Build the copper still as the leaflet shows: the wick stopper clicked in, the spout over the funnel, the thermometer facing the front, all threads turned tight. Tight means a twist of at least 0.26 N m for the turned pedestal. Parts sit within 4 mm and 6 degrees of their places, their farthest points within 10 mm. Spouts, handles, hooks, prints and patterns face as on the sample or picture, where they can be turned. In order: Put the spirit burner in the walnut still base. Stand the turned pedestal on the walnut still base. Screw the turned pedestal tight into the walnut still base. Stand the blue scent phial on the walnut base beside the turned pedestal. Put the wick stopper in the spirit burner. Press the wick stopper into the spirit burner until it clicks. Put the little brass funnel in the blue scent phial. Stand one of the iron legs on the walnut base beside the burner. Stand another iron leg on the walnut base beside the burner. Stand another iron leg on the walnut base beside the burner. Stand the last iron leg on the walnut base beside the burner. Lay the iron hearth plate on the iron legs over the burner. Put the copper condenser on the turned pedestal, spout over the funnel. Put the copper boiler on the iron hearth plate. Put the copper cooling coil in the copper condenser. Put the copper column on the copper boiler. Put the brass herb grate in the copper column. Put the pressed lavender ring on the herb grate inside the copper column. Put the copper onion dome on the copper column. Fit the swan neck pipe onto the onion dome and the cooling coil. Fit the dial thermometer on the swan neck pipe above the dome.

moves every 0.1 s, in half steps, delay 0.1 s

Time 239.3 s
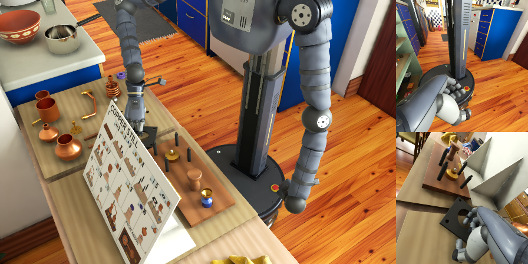C544 R446736497500600500502500400023t517520607i517573608m506544569r490540561l478540556e428653591 L602793465554579529548499413037t515479624i521428626m504427625r487427621l472425609e597689463

R501492502r500500502
R501486502r500500502
R500482500497500499500r500500502l501500502
R498474497493500500500
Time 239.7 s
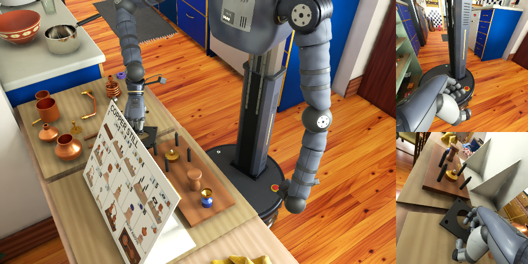C544 R446734497500600500502500400023t517521606i517573608m506544574r490541565l478540558e427652592 L602793465554579529548499413037t515479624i521428626m504427625r487427621l472425609e597689463

R499466491486500499500
R501466483479500501500
R501472474477500500500
R503478466476500498500
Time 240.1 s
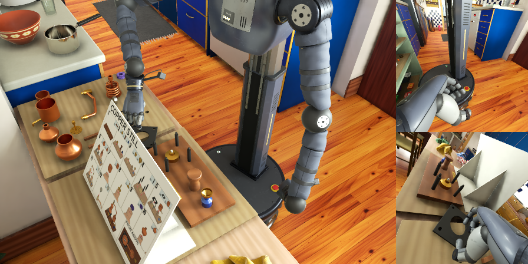C544 R446728494500599488502488401023t517521606i517573608m506544574r490541566l479540559e428650595 L602793465554579529548499413037t515479624i521428626m504427625r487427621l472425609e597689463

R501482462476500498500
R502484464478500499500
R500484469482502501500
R500490481489502502500
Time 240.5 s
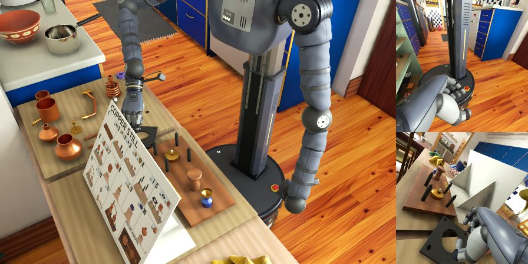C544 R446723486501596472502472404023t517521606i517573608m506544574r490541566l479540559e430654596 L602793465554579529548499413037t515479624i521428626m504427625r487427621l472425609e597689463

R500496493496500500500
hold
hold
R500500500
Rt500499501i500501502m500499501
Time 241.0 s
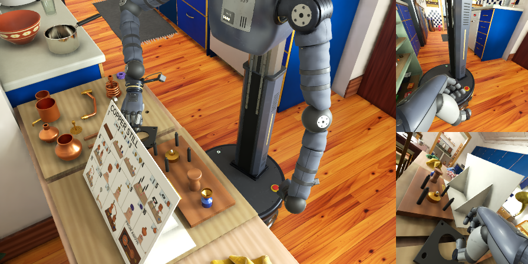C544 R446722484500595468502468405023t517521606i517573608m506544574r490541566l479540559e431656596 L602793465555579529548499413037t515479624i521428626m504427625r487427621l472425609e597689463

Rt500494509i500509511m499501513
Rt501483516i503521517m499512534
Rt500473514i503527512m499543546
Rt498475507i506518505m501554534
Rt499484501i505507501m501547515
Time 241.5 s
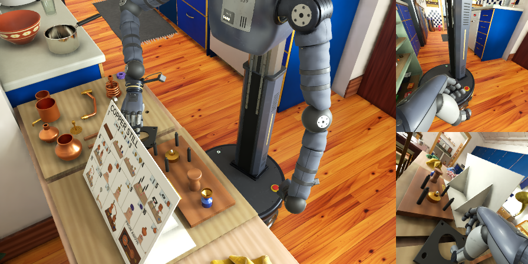C544 R446722484500595468502468405058t518504622i518595625m505557611r490541566l479540559e431656596 L602793465554579529548499413037t515479624i521428626m504427625r487427621l472425609e597689463

Rt498494499i504504499m501526502
hold
hold
hold
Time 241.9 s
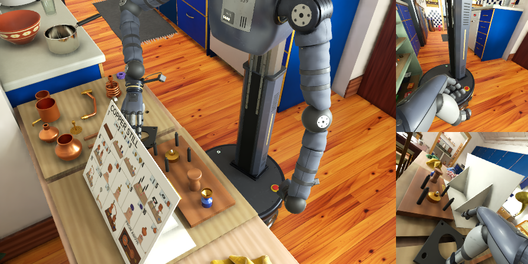C544 R446722484500595468502468405096t515488623i524603625m506606625r490541566l479540559e431656596 L602793465554579529548499413037t515479624i521428626m504427625r487427621l472425609e597689463

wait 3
Rt500514502i500494500m500492500
R499502498t500517502i500491500m500488500
R501504497500502500500t500515501i500491500m500488500
R501504495t500511500i500491499m500488500
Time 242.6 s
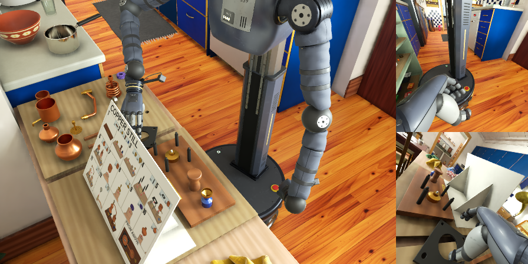C544 R446723484500595468502468405078t515502625i523594626m506597625r490541566l479540559e431657595 L602793465554579529548499413037t515479624i521428626m504427625r487427621l472425609e597689463

Rt500511500i500490500m500488500
R500502496500502500500t500513500i500489500m500488500
R500506496t500512500i500488500m500488500
R499506494t500510500i500489500m500488500
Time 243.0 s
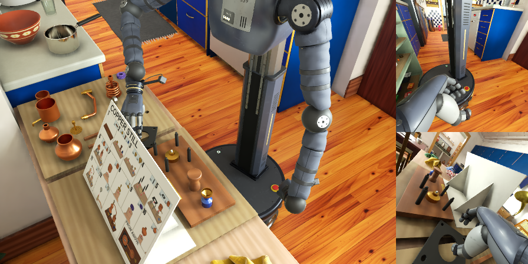C544 R446723483500595468500468405051t515516625i523582626m506582625r490541566l479540559e432658595 L602793465554579529548499413037t515479624i521428626m504427625r487427621l472425609e597689463

R499506494500502500500t500499500i500496500m500495500
R500506493t501508498i500495499m500496499r500500499l500500499
R500508493t500502500i500496500m500497500r500499500l500499500
R499506491t501508498i500495499m500496499r500500499
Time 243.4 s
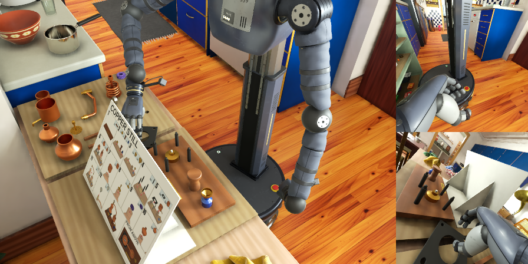C544 R446725481500595468499468405034t515524624i523573625m506573625r490541566l479540559e433660594 L602793465554579529548499413037t515479624i521428626m504427625r487427621l472425609e597689463

R499508491500502500500t501519495i499489498m500490497r500500497l500500498
R499508491t500502500i500499500m500499500r499500500l501500500
R500508493t500508498i500495499m500496499r500500499l500501499
R501508490500502500500t499488503i501504501m500503502r500500502l500500502
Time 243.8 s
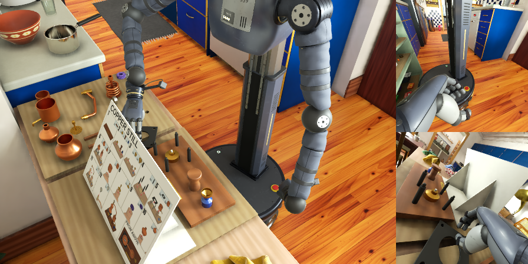C544 R446727479499595468499468405018t516534622i523566625m506567624r490540565l479539558e433662592 L602793465554579529548499413037t515479624i521428626m504427625r487427621l472425609e597689463

R500510488l500500501
R499508491
R500504496
Rt500499500
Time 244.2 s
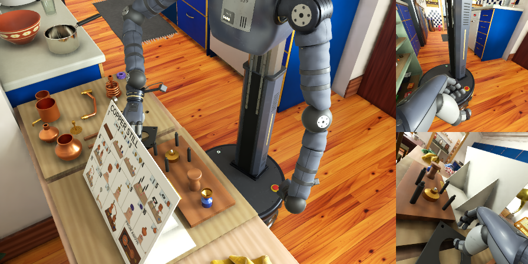C544 R446728477499595469498469405029t515525624i524568625m506569625r490540566l479539559e434663590 L602793465554579529548499413037t515479624i521428626m504427625r487427621l472425609e597689463

R500500500
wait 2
R499506498
R499514498
R499516498500502500500
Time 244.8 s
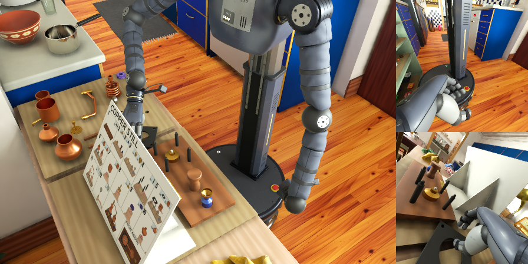C544 R445729477499595468498468405029t515524624i524569625m506569625r490540566l479539559e434664589 L602793465554579529548499413037t515479624i521428626m504427625r487427621l472425609e597689463

R501514497
R501512497
R501510497
R501510497
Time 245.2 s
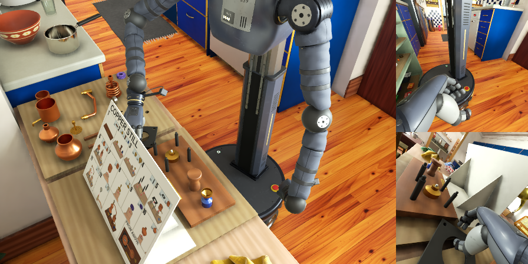C544 R445732476499595468497468405029t515525624i524569625m506569625r490540566l479539559e436666589 L602793465554579529548499413037t515479624i521428626m504427625r487427621l472425609e597689463

R498508497
R499506498
hold
hold
Rt499498500
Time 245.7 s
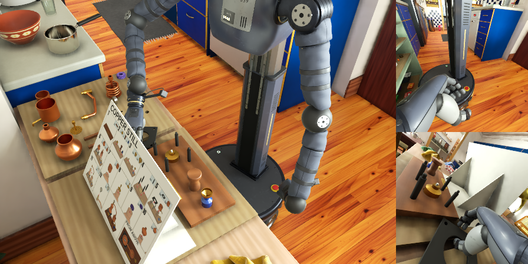C544 R446734476499595469497469405028t515526624i524569625m506569625r490540566l479539559e436667588 L602793465554579529548499413037t515479624i521428626m504427625r487427621l472425609e597689463

Rt499503500i500497500m500496500
Rt500504500i500496500m500495500
Ri500496500m500495500
Rt500505499m500497499
Rt502520494i498491498m500491496r500500498l500500498
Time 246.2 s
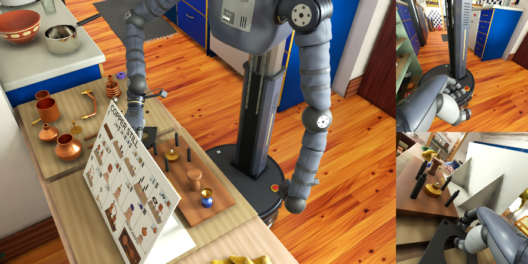C544 R445734476499595469497468405024t515527624i524566625m506566626r490540566l479539559e436667588 L602793465554579529548499413037t515479624i521428626m504427625r487427621l472425609e597689463

Rt503533486i498485494m500485492r500500497l501500497
Rt504537483i497482493m499482491r500500497
Rt504537483i498482493m499482492r500500497l501501497
Rr500500497
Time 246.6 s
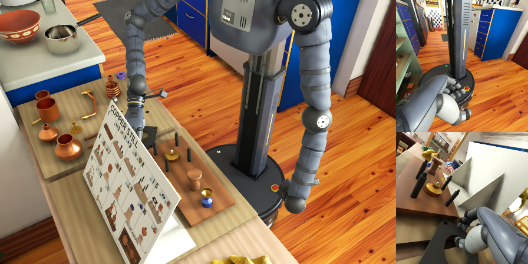C544 R445734476499595468497468405019t515530624i523564625m506564624r490540563l479539557e436667588 L602793465555579529548499413037t515479624i521428626m504427625r487427621l472425609e597689463

Rr500500497l500500498
Rm499482492r500500497l500500498
hold
Rr500501497l500501498
Rt504526489i498489496m499486494r500501499
Rt501509497i499496499m500495498r500500501l501500500
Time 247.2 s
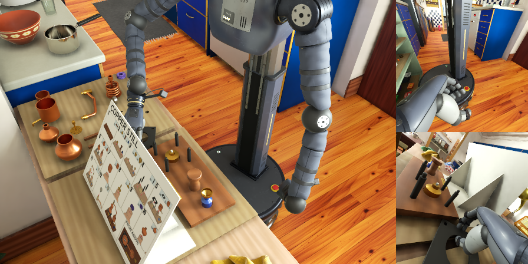C544 R445734476499595468497468405016t514532623i524562624m507564625r490541558l479540553e436667588 L602793465555579529548499413037t515479624i521428626m504427625r487427621l472425609e597689463

Rt500499500i500501500m500501500l500499501
Rt500498500i500502500m500502500
Rt500497500i500504500m500504500
Rt500497500i500504500m500504500
hold
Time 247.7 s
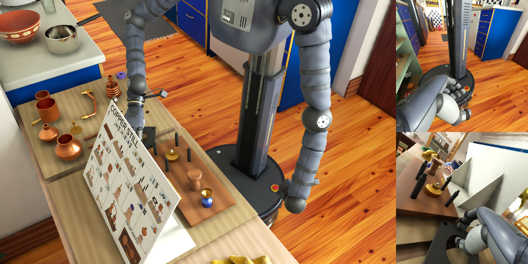C544 R446734476499595468497468405021t514529624i524564624m507567625r490540559l478540553e436667588 L602793465554579529548499413037t515479624i521428626m504427625r487427621l472425609e597689463

Ri500503500m500501500
R500500500500498500500i500501500
R498502497504494500500t500498500
R495502496507490500500m500499500
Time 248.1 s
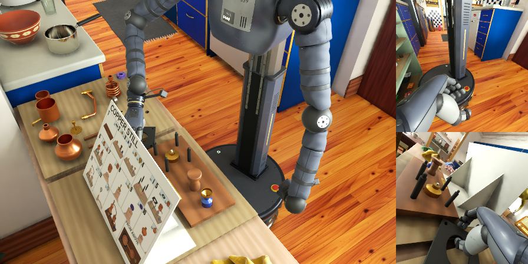C544 R446734476499595468497468405026t514527623i524567624m507569625r490540559l478540553e436667588 L602793465554579529548499413037t515479624i521428626m504427625r487427621l472425609e597689463

R495504496
hold
R499504503502498499500i500499500
R499502503
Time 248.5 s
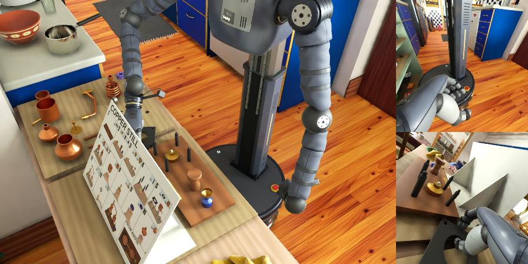C544 R445734475500596471502471404026t514527623i524567624m507568625r490540559l478540553e432663584 L602793465554579529548499413037t515479624i521428626m504427625r487427621l472425609e597689463

R498502501500500500500t500497500
Rt499497500
hold
hold
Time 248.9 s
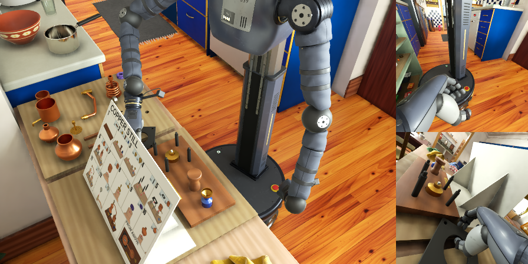C544 R445734475501596472502472404025t515527623i524567624m507568625r490540559l478540553e432663584 L602793465554579529548499413037t515479624i521428626m504427625r487427621l472425609e597689463

R500502500500498500500
R499502498500496500500
R499502498t499498500
Ri501499500
Rt500500501i500502501m499499500r500500507l501500506
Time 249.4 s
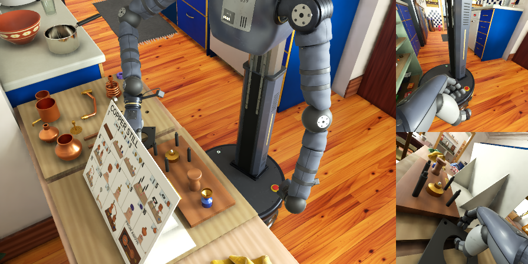C544 R445734475501596472504472404026t515526623i524567624m507568625r490540559l478540553e431662583 L602793465554579529548499413037t515479624i521428626m504427625r487427621l472425609e597689463

Rt501504500i499500500m499497499r500500505l501500505
R499500498t501509499i499498500m499495499r499501500l500501501
R501494497505498501500t501507499m500496499r500500497l500500498
R502490496512498500500t500502500i500499500m500498500r500500497l501500498
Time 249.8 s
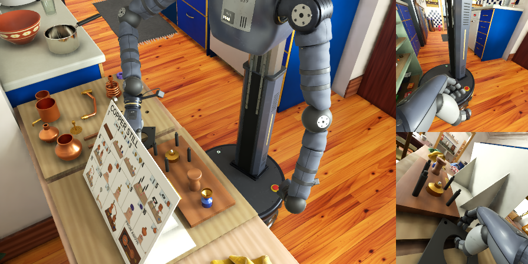C544 R445735475501596472504472404024t515528623i524567624m506567624r490540564l479540557e431662583 L602793465554579529548499413037t515479624i521428626m504427625r487427621l472425609e597689463

R502490496509498499500t500501500i500500501m500499500r500501497l500501498
R502496499t500501500r500501498l500501498
R500500500t500502500i500499500r500501499l500500499
R500504500r500500501l500499501
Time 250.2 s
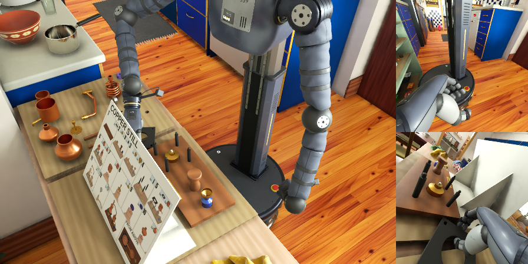C544 R445733474501597478505478403025t515527624i524567625m506567625r490541560l479541554e429658580 L602793465555579529548499413037t515479624i521428626m504427625r487427621l472425609e597689463

R501508497r500500502
R501508497t500501500i500501500r500500502l500500502
Rr500500502
Rm500499500r500500502l501500502
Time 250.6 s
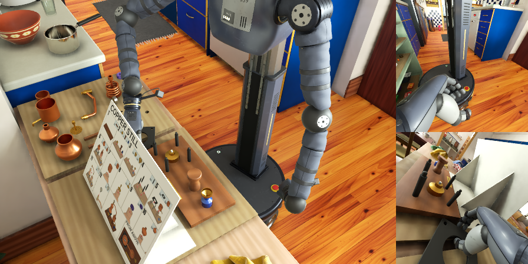C544 R445734474501597477505477403025t515527624i524567625m506567625r490541561l478540555e429659579 L602793465554579529548499413037t515479624i521428626m504427625r487427621l472425609e597689463

R500502500t500501500
Rr500499502
Rt501504499i500498500m500498500
R498502501500498500500t502516496i499492499m500492498r500500499
R499502503500496500500t503529490i498486496m500486495r500500497l500500498
Rt504532487i498485495m499484493
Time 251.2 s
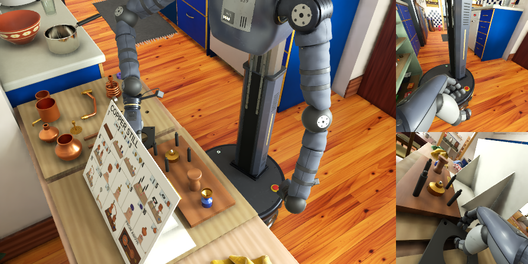C544 R445735474501597477506477403023t515528624i524566625m506566625r490540564l479540557e429659579 L602793465554579529548499413037t515479624i521428626m504427625r487427621l472425609e597689463

Rt502525490i499489496m499488495r500500497l500500498
Rr500500497l500501498
Rl501501498
Rr500501497l500501498
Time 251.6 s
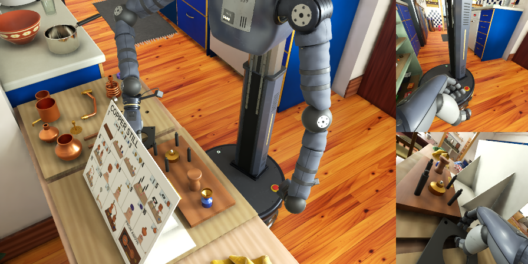C544 R445735475502597477507477403020t515529623i524565625m506565624r491540559l479541554e428658579 L602793465554579529548499413037t515479624i521428626m504427625r487427621l472425609e597689463

hold
Rm500489496r499501498l500500498
hold
R500498500
R500496500r500501499l500501499
R500492500
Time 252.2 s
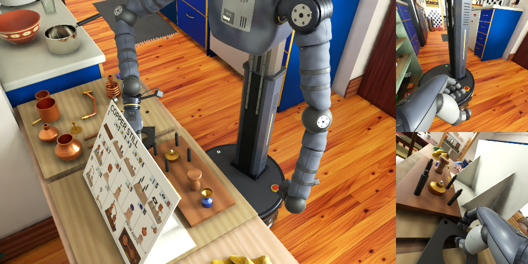C544 R445735475502597477507477403020t515529623i524565625m506565624r490541557l478541552e428658579 L602793465555579529548499413037t515479624i521428626m504427625r487427621l472425609e597689463

R500486500
R501482502t503529488i498488496m500487495r500501500
R501478502t504533486i498486496m499485494
R501478502t504536483i498484495m499484493
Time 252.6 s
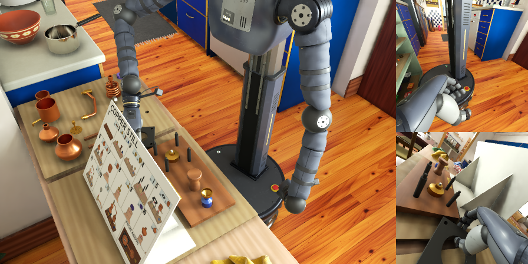C544 R445732475502597477507477403021t515529624i524564624m507565624r490543556l478542551e428657580 L602793465555579529548499413037t515479624i521428626m504427625r487427621l472425609e597689463

R501476502
R501478502t504537483e490482499
Ri497486495
R500494500503500501500
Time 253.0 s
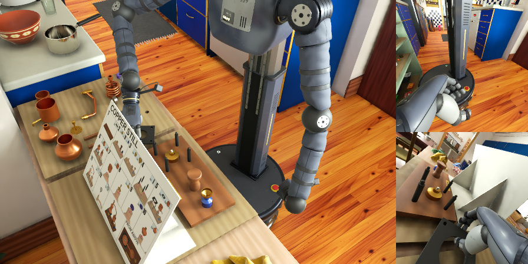C544 R445728475502597477507477403020t515528624i524563625m506564624r490543556l478542551e427655581 L602793465555579529548499413037t515479624i521428626m504427625r487427621l472425609e597689463

hold
hold
hold
R501498502
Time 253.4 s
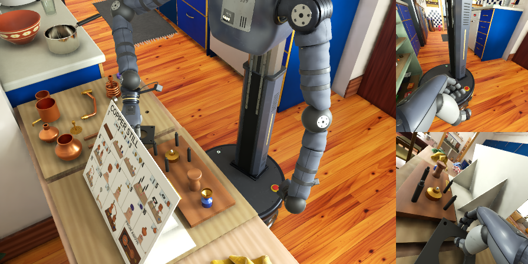C544 R445728475502597478507478403020t515528624i523564624m506564624r490543556l478542551e426654580 L602793465555579529548499413037t515479624i521428626m504427625r487427621l472425609e597689463

hold
R502498503
hold
hold
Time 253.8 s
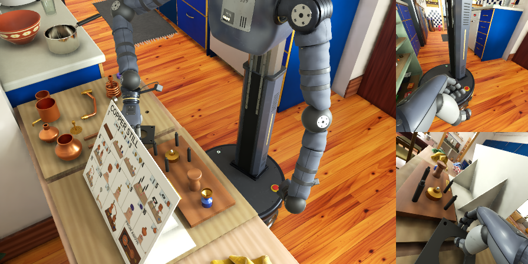C544 R445728475502597478507478403020t515528624i523564624m506563624r490543556l478542551e426654580 L602793465555579529548499413037t515479624i521428626m504427625r487427621l472425609e597689463

hold
Rt504538482m499486495
hold
hold
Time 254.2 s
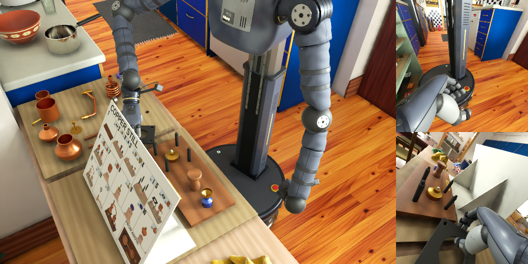C544 R445728475502597478507478403020t515528624i523564624m505564624r490543556l478542551e426654581 L602793465555579529548499413037t515479624i521428626m504427625r487427621l472425609e597689463

hold
hold
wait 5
R500494500502498499500
R501490502
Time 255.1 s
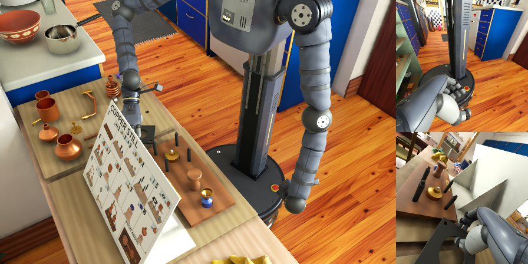C544 R445728475502597478507478403020t515528624i523564625m505564624r490543556l478542551e426654581 L602793465555579529548499413037t515479624i521428626m504427625r487427621l472425609e597689463

R501488502503498501500
R504486502503496501500
R504482502503496501500
R505478504503496501500
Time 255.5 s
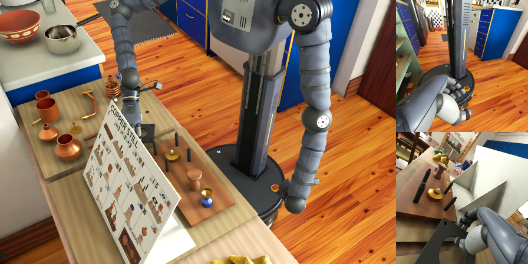C544 R445727475502598479509478403020t514528624i523564625m505564624r490543556l478542551e425652580 L602793465555579529548499413037t515479624i521428626m504427625r487427621l472425609e597689463

R505472504503494501500
R504468507503492501500
R504462507504490500500
R508458505504488500500
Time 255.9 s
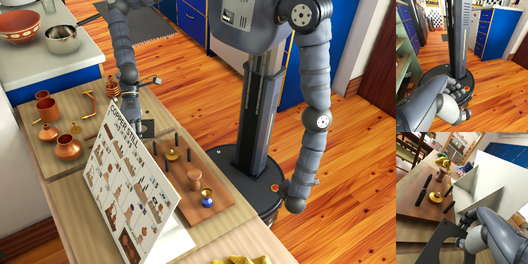C544 R446721476502598480513480403020t514528624i523564625m505564624r490543556l478542551e423647580 L602793465555579529548499413037t515479624i521428626m504427625r487427621l472425609e597689463

R511452503504488500500
R519452500506486499500
R529460487506486499500
R542472473505484501500e493480453
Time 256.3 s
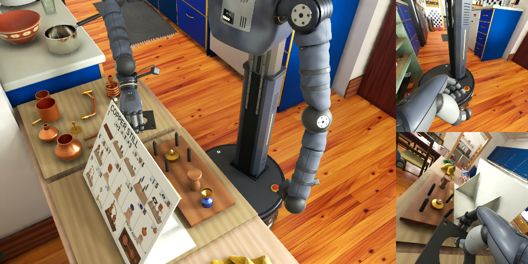C544 R449712477505598483522482404020t514528624i523564625m505564624r490543556l478542551e419637578 L602793465555579529548499413037t515479624i521428626m504427625r487427621l472425609e597689463

R548486464505484501500e495486442
R549494457507484500500
R549500457507484500500
R547502458505484501500
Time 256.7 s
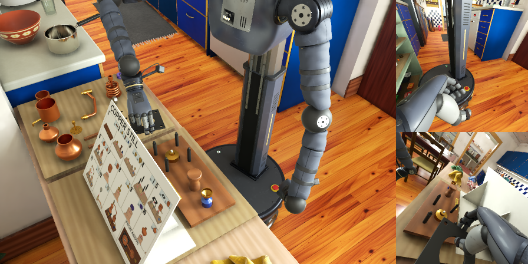C544 R458709470506599487534486407020t514528624i523564625m505564624r490543556l478542551e418634566 L602793465555579529548499413037t515479624i521428626m504427625r487427621l472425609e597689463

R546502461504484500500
R546500461506484499500
R545500462505484501500
R539500465505486501500e517498443
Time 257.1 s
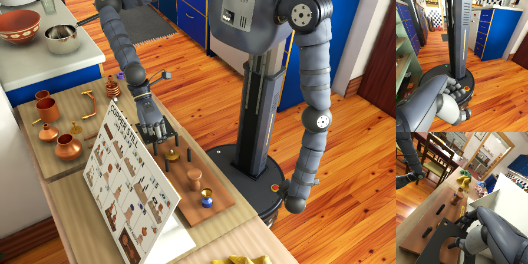C544 R469710461508599492545489411020t514528624i523564625m505564624r490543556l478542551e421634552 L602793465555579529548499413037t515479624i521428626m504427625r487427621l472425609e597689463

R535500469504488500500t503538481e517498450
R533500473503490501500e516500457
R529500478e514502466
R525498480e512504474
